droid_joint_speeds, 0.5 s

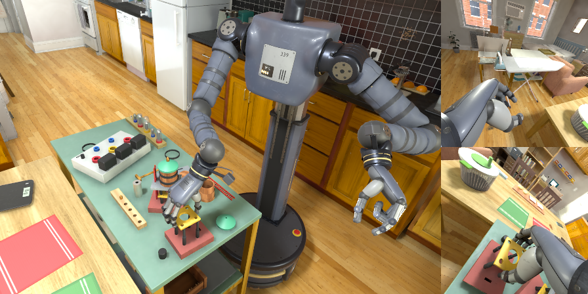R joints 42 -1 -52 72 -2 -82 63, 614 17 858, 1 0 -100, 97 -24 1, 69, tips 16 4 125, 21 88 126, 4 87 125, -12 86 122, -27 83 111. L joints -12 59 14 128 17 -78 119, 499 461 1056, 72 -15 -68, -21 -98 0, 15, tips 15 -26 124, 15 -68 125, 6 -44 74, -10 -40 66, -22 -40 60. Torso joints 753. Base. Camera 1061 444 1547, -67 -47 -57, -60 80 6

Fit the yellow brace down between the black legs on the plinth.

[0.00, 0.00, 0.00, 0.00, 0.00, 0.00, 0.00, 0.46, -0.001, 0.012, 0.000, 0.001, -0.010, 0.000, 0.000, -0.006, 0.001, 0.000, 0.001, 0.000, 0.000, -0.005, 0.000, 0.00, 0.00, 0.00, 0.00, 0.00, 0.00, 0.00, 0.85, 0.000, 0.000, 0.000, 0.000, 0.000, 0.000, 0.000, 0.000, 0.000, 0.000, 0.000, 0.000, 0.000, 0.000, 0.000, 0.000, 0.000, 0.000, 0.000]
